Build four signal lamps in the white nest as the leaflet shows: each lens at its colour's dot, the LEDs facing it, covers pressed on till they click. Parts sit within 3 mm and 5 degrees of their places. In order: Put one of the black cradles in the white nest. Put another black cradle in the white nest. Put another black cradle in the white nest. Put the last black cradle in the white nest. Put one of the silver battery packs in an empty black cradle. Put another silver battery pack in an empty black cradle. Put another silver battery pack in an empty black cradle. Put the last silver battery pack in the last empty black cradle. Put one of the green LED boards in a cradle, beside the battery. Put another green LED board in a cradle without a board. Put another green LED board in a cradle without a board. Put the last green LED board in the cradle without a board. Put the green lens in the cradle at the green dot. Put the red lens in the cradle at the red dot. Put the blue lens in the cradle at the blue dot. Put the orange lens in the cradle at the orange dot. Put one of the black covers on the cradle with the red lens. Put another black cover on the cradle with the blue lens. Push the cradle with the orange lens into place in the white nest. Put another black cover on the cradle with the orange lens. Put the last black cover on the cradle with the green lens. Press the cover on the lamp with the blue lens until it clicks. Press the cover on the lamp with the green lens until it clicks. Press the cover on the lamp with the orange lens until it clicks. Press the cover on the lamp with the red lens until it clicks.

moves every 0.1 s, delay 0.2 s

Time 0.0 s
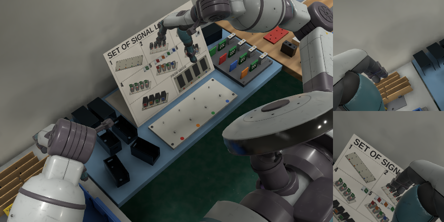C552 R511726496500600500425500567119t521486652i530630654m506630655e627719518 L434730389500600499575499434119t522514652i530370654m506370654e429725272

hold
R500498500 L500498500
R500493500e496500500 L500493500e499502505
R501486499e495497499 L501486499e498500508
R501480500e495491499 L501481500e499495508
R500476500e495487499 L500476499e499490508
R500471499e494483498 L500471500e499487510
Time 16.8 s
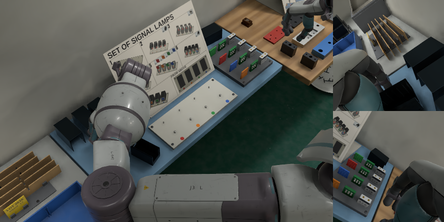C552 R622746536500600500430500572026t522534653i529581654m506581654e752668496 L453771442500600501576500565043t522472653i530410654m506409654e471698347

L521483503499522500500e499485487
L525491504500525500500e499491484
L527496504500526499500e500494485
L527498505500525500500e500497486
L527499507500525500500e500497487
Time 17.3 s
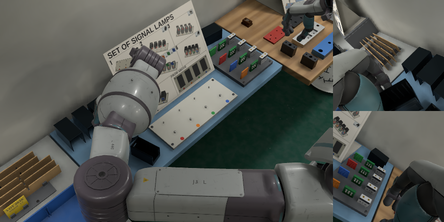C552 R622746536500600500430500572026t522534653i529581654m506581654e752668496 L461757443499600500592501540042t522472653i530410654m506409654e470684342

L527501507500525499500e500498487
L526499509501525499500
L526500511501525500500
L524500512501525500500
L524500513501526499500
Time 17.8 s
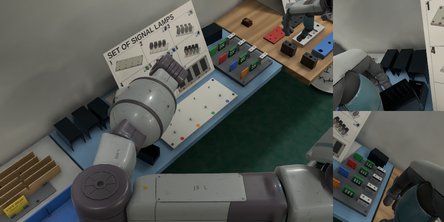C552 R622746536500600500430500572026t522534653i529581654m506581654e752668496 L476756447500600500600500494042t522472653i530410654m506409654e470682336

L524500514501526499500
L523500515501525500500
L523500516501525500500
L523500516501525499500
L522500516500525499500e500496501
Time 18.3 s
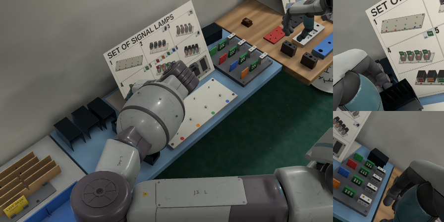C552 R622746536500600500430500572026t522534653i529581654m506581654e752668496 L489756454499600500586501449042t522472653i530410654m506409654e470683333

L522499517501526499500
L522499518501526499500
L522500518501525499500
L521500518501525499500e500496509
L521500518501525499500
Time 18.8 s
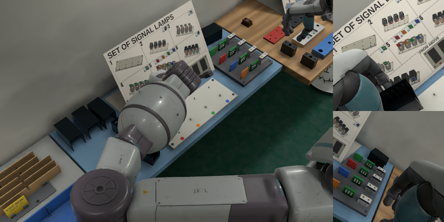C552 R622746536500600500430500572026t522534653i529581654m506581654e752668496 L501756462499600500553500415042t522472653i530410654m506409654e470682334

L521499518501525499500
L521499518500525499500
L521499518500526499500e501493521
L521500519500526499500e501493523
L521500519501525499500e502495525
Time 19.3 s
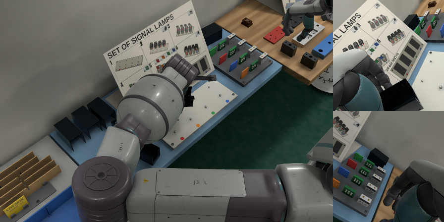C552 R622746536500600500430500572026t522534653i529581654m506581654e752668496 L513756472500600500509500400042t522472653i530410654m506409654e470680341

L522501518501525499500
L522501518500525500500
L522503518500525500500
L521505518500525499500
L519510517500525499500
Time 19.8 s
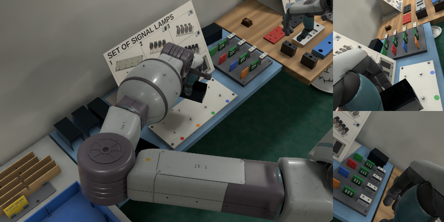C552 R622746536500600500430500572026t522534653i529581654m506581654e752668496 L524756481499600500462500408042t522472653i530410654m506409654e471678355

L515520513500520500500e506519528
L510531509500513500500e505520520
L505534504500506500500e504520512
L501529501e502516504
L500517500
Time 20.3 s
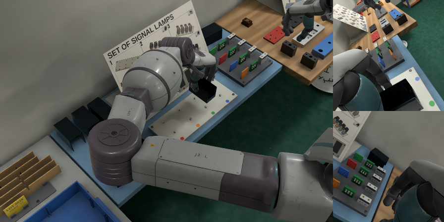C552 R622746536500600500430500572026t522534653i529581654m506581654e752668496 L533765489500600500430500429042t522472653i530410654m506409654e474688369

L500507500500500500500
hold
hold
hold
L500501499500500499500
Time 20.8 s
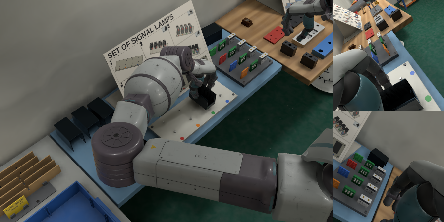C552 R622746536500600500430500572026t522534653i529581654m506581654e752668496 L534773489500600500429500430042t522472653i530410654m506409654e475692371

L499503499
L498504500499500499500
L499504500499500499500
L499504500499500498500
L499504500499500498500
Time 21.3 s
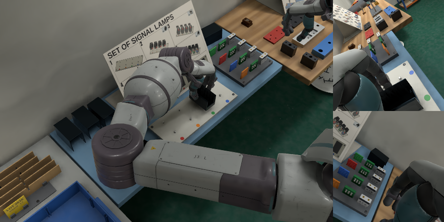C552 R622746536500600500430500572026t522534653i529581654m506581654e752668496 L533774489501600499429500430042t522472653i530410654m506409654e475694371

L499504500499500499500
L500504500
L500505500
L500505500
L500505500
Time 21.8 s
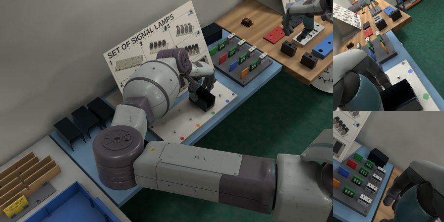C552 R622746536500600500430500572026t522534653i529581654m506581654e752668496 L533776489503600498428501430042t522472653i530410654m506409654e475696371

L500504500
L501503500
hold
L500503500
L500500500
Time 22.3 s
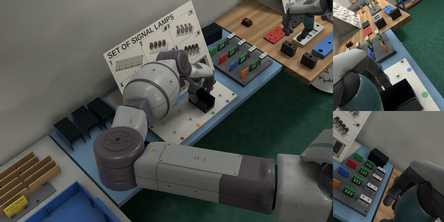C552 R622745536500600500430500572026t522534653i529581654m506581654e752668496 L533778489503600498429501430042t522472653i530410654m506409654e475697371

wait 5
Lt501490498m500503500
Lt500496500i500503500m500501500
Lt500501500i500499500m500500499
Lm500499500
Li500499500m500499500
Lt500501500i500499500m500499500
Lt500502500i500498500m500497500
Lt500503500i500497500
Li500498500m500499500
Lt500502500
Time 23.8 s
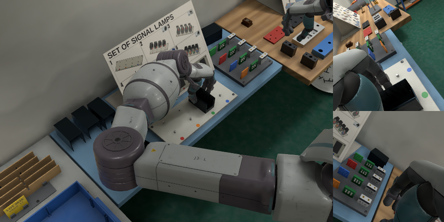C552 R622746536500600500430500572026t522534653i529581654m506581654e752668496 L533778489503600498428501430048t522475653i530408654m506407654e475697371

Lt500502500
L500490499t500505500i500496500m500496500
L499477499
L489469493
L476470484501500499500t500502500e493487474
L464478477502500499500e492492464
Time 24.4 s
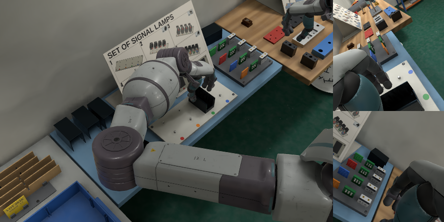C552 R622746536500600500430500572026t522534653i529581654m506581654e752668496 L533772488503600498428501430059t522481653i530402654m506402654e474694368

L458489473502500498500e493500460
L456498471502500498500e495505459
L455499472502500499500e497505461
L456500472502500499500e498504463
L456501471502500498500e500506466
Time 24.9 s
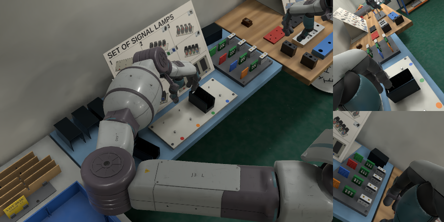C552 R622746536500600500430500572026t522534653i529581654m506581654e752668496 L515764477505600502429505430060t521483653i530402654m506402654e471693352

L455501471e501505468
L455499472502500499500e501501472
L456503472502500499500
L456502472502500499500
L458507474502500499500e503505480
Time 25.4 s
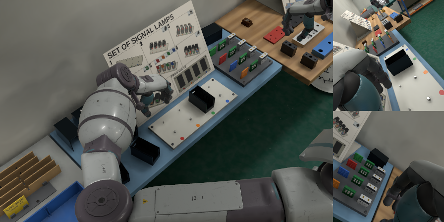C552 R622746536500600500430500572026t522534653i529581654m506581654e752668496 L491764462508600506429510431061t521483653i530402654m506402654e471695333

L462515476e503505485
L474519484501500499500e502507492
L487521492
L496515498
hold
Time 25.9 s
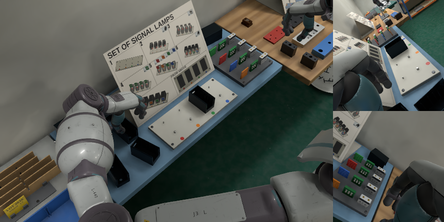C552 R622745536500600500430500572026t522534653i529581654m506581654e752668496 L471769449510599510429514431061t521483653i530402654m506402654e472698323

hold
hold
L500509501500499501500
L501518503500498501500
L501521502
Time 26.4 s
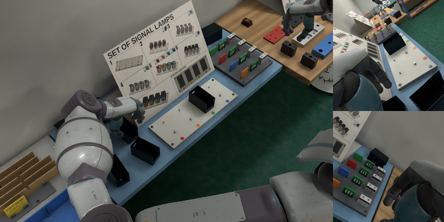C552 R622746536500600500430500572026t522534653i529581654m506581654e752668496 L470773448510599510429514431061t521483653i530402654m506402654e473700324

L500517501
L500511500
hold
hold
Lt500498500i500502500m500501500
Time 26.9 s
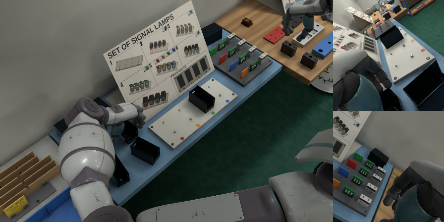C552 R622746536500600500430500572026t522534653i529581654m506581654e752668496 L470782449509599510430514430061t521483653i530402654m506402654e473704325

Lt500495500i500505500m500504500
hold
Lt500496500i500505500m500504500
Lt500496500i500505500m500504500
Li500505500m500504500
Lt500497500i500505500m500504500
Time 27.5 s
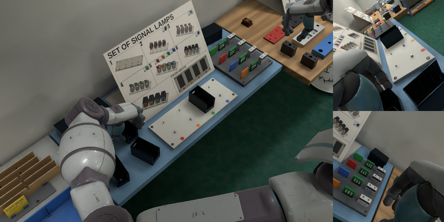C552 R622746536500600500430500572026t522534653i529581654m506581654e752668496 L470781449509599510430514430050t522478653i530408655m506406654e473704325

Lt500501500i500499500m500504500
Li500499500m500504500
Lt500495499i500504499m500499500
Lt500489499i500508499m500501500
Lt501485498i500510498m500503499
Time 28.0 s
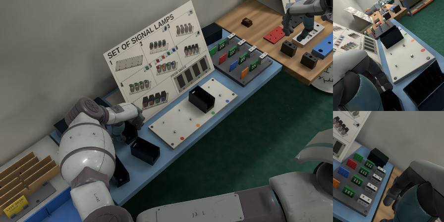C552 R622746536500600500430500572026t522534653i529581654m506581654e752668496 L470781449509599510430514430046t522477653i530411654m506411654e473704325

L500498500
L500487500t501486498i499510498m500505499e499492498
L500473500e498485497
L500459500e498482495
L503454498e498481494
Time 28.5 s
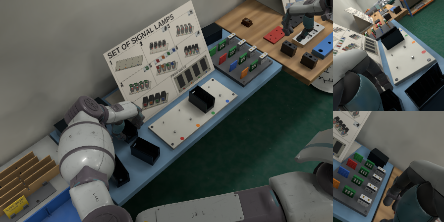C552 R622746536500600500430500572026t522534653i529581654m506581654e752668496 L470778449509599510430514430043t521475653i530412654m506411654e473703324

L512456493
L523464488
L535479486
L544493488
L548500500e501496494
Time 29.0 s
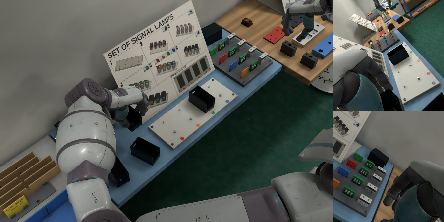C552 R622746536500600500430500572026t522534653i529581654m506581654e752668496 L479756445509599510430513430043t521475653i529412654m506411654e473693315

L548500513500501499500e498497508
L546500523e496500521
L545501527e495501527
L543501530e495500531
L542502530e496502535
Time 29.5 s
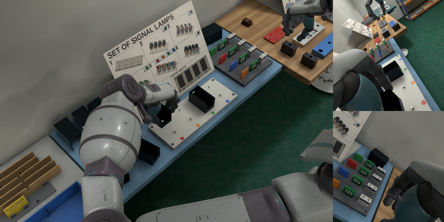C552 R622746536500600500430500572026t522534653i529581654m506581654e752668496 L502756450509599510430513430043t521475653i529412654m506411654e473692317

L540506530501501500500e497503536
L538515528e498506535
L525527520e500512525
L512537510e501516513
L503535502
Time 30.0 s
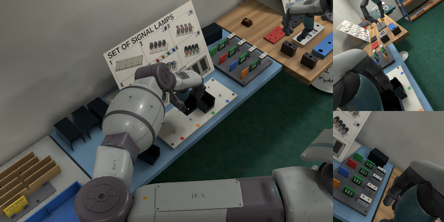C552 R622746536500600500430500572026t522534653i529581654m506581654e752668496 L523761466509599509429513431043t521475653i529412654m506411654e471693336

L500526499
L499513499
L500505500
hold
hold
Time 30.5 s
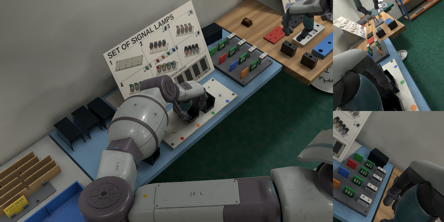C552 R622745536500600500430500572026t522534653i529581654m506581654e752668496 L525774467509599510429514431043t521475653i529412654m506411654e471700340

L500501500
L501502500501500501500
L502503500501500502500
L502504500502500502500
L503504500502500502500
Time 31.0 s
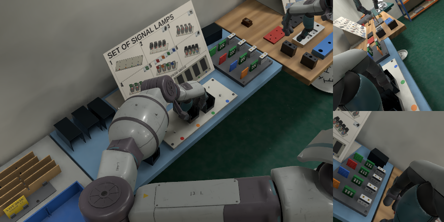C552 R622746536500600500430500572026t522534653i529581654m506581654e752668496 L525775467508599511429514431043t521475653i529412654m506411654e471700340

L502504500
L500504500
L499505500
L499506500
L500500500
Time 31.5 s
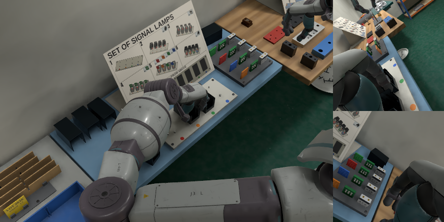C552 R622745536500600500430500572026t522534653i529581654m506581654e752668496 L526776467506599513429513431043t522475653i529412654m506411654e472701340

hold
hold
hold
hold
hold
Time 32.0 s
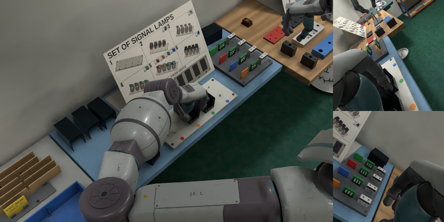C552 R622746536500600500430500572026t522534653i529581654m506581654e752668496 L526776467506599513429513431043t521475653i529412654m506411654e472701340

L500496500
L500493500
hold
hold
hold
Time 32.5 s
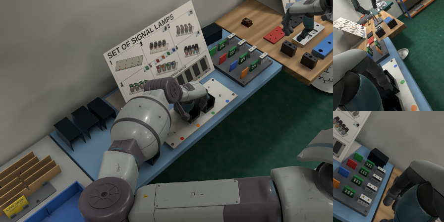C552 R622746536500600500430500572026t522534653i529581654m506581654e752668496 L526775467506599513429513431043t521475653i529412654m506411654e471700339

hold
L499502500
L499504500501500499500
L499505499
L500505499
L500504500
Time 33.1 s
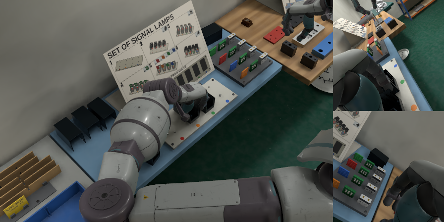C552 R622746536500600500430500572026t522534653i529581654m506581654e752668496 L526776467507599513429514431043t521475653i529412654m506411654e472701339

L500504500
L500504500
L500505501
hold
Lt499486498i501509499
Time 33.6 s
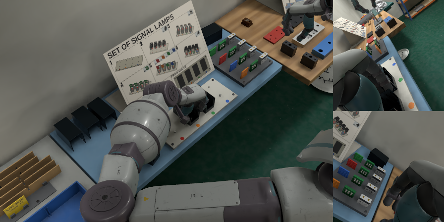C552 R622746536500600500430500572026t522534653i529581654m506581654e752668496 L526778467507599513429514431043t522475653i529412654m506411654e472703339

hold
hold
L500500500
hold
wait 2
L500500500500500500500
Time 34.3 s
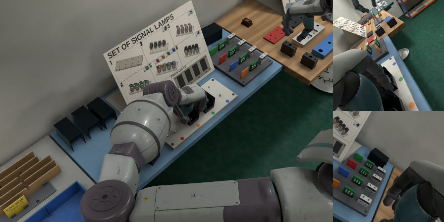C552 R622746536500600500430500572026t522534653i529581654m506581654e752668496 L525778467507599513429514431043t522475653i530412655m506411655e472703339

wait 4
Lt500494499i500504499m500502499
Lt500501500i500499500m500499500
hold
Lm500499500
Lt500501500i500499500m500499500
Li500498500m500498500
Lt500505500i500494500m500495500
Lt500504500i500494500m500496500
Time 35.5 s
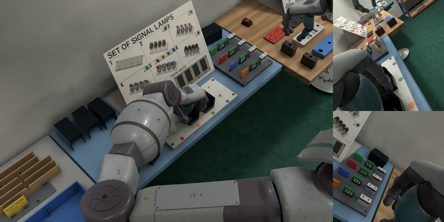C552 R622746536500600500430500572026t522534653i529581654m506581654e752668496 L525778467507599513429514431047t522477653i530410655m506409655e472703339

Lt500502500i500496500
Lt500498500i499500500m500501500
L500492500t500501500i499498500m500497500
L501480499t500503500i500497500m500496500
L493471493500499500500
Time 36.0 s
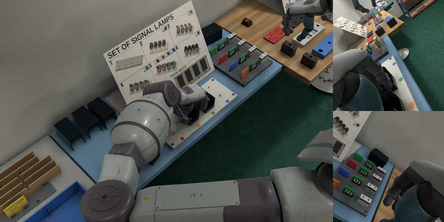C552 R622746536500600500430500572026t522534653i529581654m506581654e752668496 L526778467507599513429514431054t522480653i530405655m506405655e472703339

L480470482500497499500e499484474
L469477472499495499500e501486462
L462488467499494499500e503490457
L460497465499493499500e506495456
L460500465499493498500e508498457
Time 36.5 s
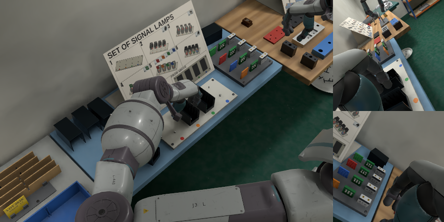C552 R622745536500600500430500572026t522534653i529581654m506581654e752668496 L516765459507599513433514427061t521483653i530402655m506401655e472696329

L459500465499493499500e509496460
L459503464498494499500e509495464
L461506466498494499500
L464512469499494499500
L473518477499495499500
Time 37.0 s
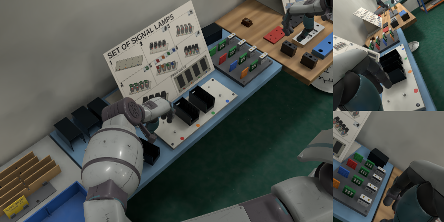C552 R622746536500600500430500572026t522534653i529581654m506581654e752668496 L495765440508599513443515419061t521483653i530402655m506401655e476694306

L485521488499497500500
L495517496
L499508500
hold
hold
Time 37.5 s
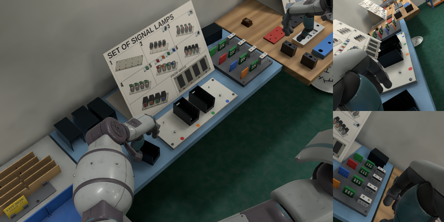C552 R622746536500600500430500572026t522534653i529581654m506581654e752668496 L485773431508599512448514416061t521483653i530402655m506401655e479696297

L501501500
L500508500500499500500
L499515500
L499518500e499503503
L499516501
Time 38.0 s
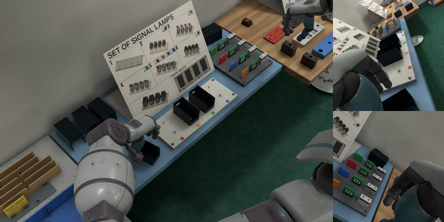C552 R622746536500600500430500572026t522534653i529581654m506581654e752668496 L485776431508599512449514415061t521483653i530402655m506401655e479696298

L500509501
hold
hold
Lt500497500i500502500m500502500
Lt500494500i500506500m500505500
Lt500494500m500505500
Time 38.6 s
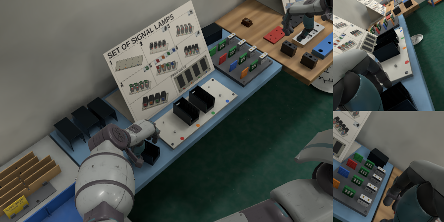C552 R622746536500600500430500572026t522534653i529581654m506581654e752668496 L485781431508599512449514415061t521483653i530402655m506401655e478698299

Lt500495500i500506500m500505500
Lt500496500i500507500m500505500
Lt500496500i500506500m500505500
Lt500501500i500502500m500505500
Lt500499499i500503499m500501499
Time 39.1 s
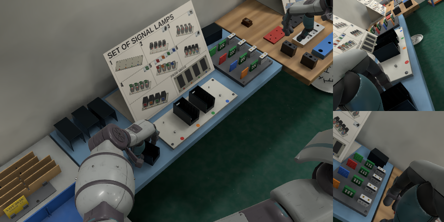C552 R622746536500600500430500572026t522534653i529581654m506581654e752668496 L485781431508599512449514415046t522476654i530410655m506409655e478698299

Lt500493498i500506498m500501499
Lt501486498i500509498m500502499
L500498500t501484497i499510498m500504499
L500486500t501485498
L500472500
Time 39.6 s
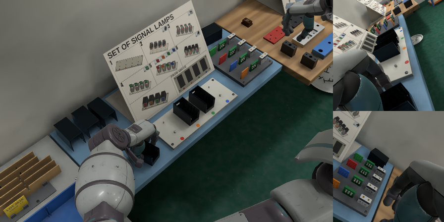C552 R622746536500600500430500572026t522534653i529581654m506581654e752668496 L485781431508599512449514415043t521475653i530412654m506411654e478698299

L500458499i500510498
L502452501e500482496
L511457513500504500500e495485510
L522468527500508500500
L530483538500510500500
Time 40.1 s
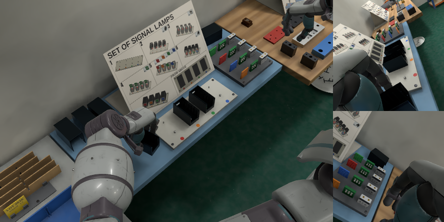C552 R622745536500600500430500572026t522534653i529581654m506581654e752668496 L485762432507599512448514416043t521475653i530412654m505411654e479693296

L532494542500511500500
L533504542500511500500e488506552
L530512539501511500500e491508549
L521526527501507500500e496514536
L511538514500504500500e499517520
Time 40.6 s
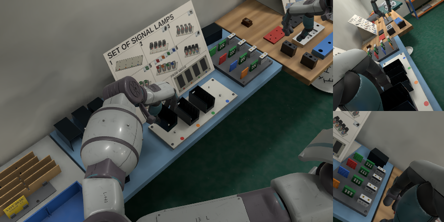C552 R622746536500600500430500572026t522534653i529581654m506581654e752669496 L501758452509599510433514427043t521475653i530412654m505411654e473693317

L503537504
L501528500
L499514500
hold
hold
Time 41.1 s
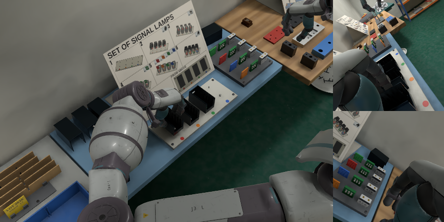C552 R622745536500600500430500572026t522534653i529581654m506581654e752668496 L506774458510599510429514431043t521475653i530412654m505411654e472701328

hold
L500501499
L501502499
L502503500501499501500
L502504500501499502500
